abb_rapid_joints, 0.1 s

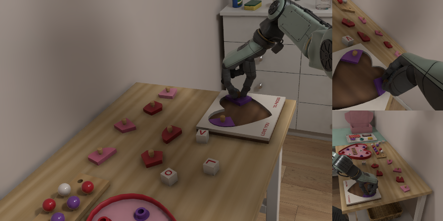R joints 45 5 88 35 -79 -70, 480 -231 43, 0 0 -100, 92 38 0, 4, tips 20 43 149, 31 67 150, 8 65 150, -14 51 69. Torso joints 781. Base. Camera -20 588 561, 61 -61 -51, -75 -65 -13
MoveAbsJ [45.1,5.1,87.7,34.5,-78.8,-70.3], vmax, fine, tool0;
g_MoveTo 4.0;
Set_thumb [19.8,42.6,148.6];
Set_index [30.8,66.7,150.1];
Set_middle [8.4,64.8,149.6];
Set_ring [-13.7,51.0,69.2];
Set_torso [780.8];
Set_base [0.0,0.0,0.0];

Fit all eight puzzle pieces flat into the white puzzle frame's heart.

MoveAbsJ [45.1,5.1,87.5,34.5,-78.6,-70.4], vmax, fine, tool0;
g_MoveTo 6.0;
Set_thumb [19.8,41.3,148.7];
Set_index [30.8,67.8,150.0];
Set_middle [8.4,66.4,149.7];
Set_ring [-13.7,51.0,68.9];
Set_base [0.2,0.0,0.0];
